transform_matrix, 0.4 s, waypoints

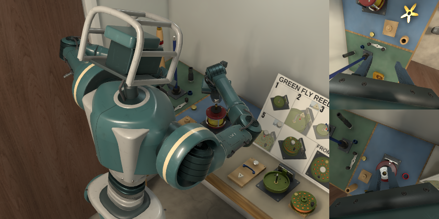R 539 155 147, 33 27 -91, 62 -78 -1, 19. L 402 325 147, 38 10 -92, -92 1 -38, 64. Base. Camera -523 -843 1336, 47 60 -65, 76 -65 -4
right matrix: 0.711 0.620 0.330 0.539 0.560 -0.784 0.268 0.155 0.425 -0.005 -0.905 0.147; gripper: 0.019
left matrix: 0.034 -0.924 0.381 0.402 -0.995 0.005 0.100 0.325 -0.095 -0.382 -0.919 0.147; gripper: 0.064
base: 0.000 0.000 0.000

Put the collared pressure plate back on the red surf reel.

right matrix: 0.711 0.621 0.330 0.539 0.560 -0.784 0.268 0.155 0.425 -0.006 -0.905 0.131; gripper: 0.000
left matrix: 0.034 -0.924 0.381 0.402 -0.995 0.004 0.100 0.325 -0.094 -0.383 -0.919 0.147
